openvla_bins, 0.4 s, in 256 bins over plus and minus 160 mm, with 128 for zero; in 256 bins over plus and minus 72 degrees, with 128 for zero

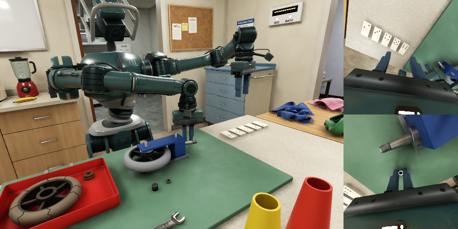R 64 100 747, 4 95 31, -99 8 -11, 12. L 279 -88 751, 5 95 31, -70 25 -66, 53. Base. Camera 360, -5 -95 -31

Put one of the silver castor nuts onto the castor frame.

114 90 91 127 97 118 17 128 128 128 128 128 128 122 128 128 128
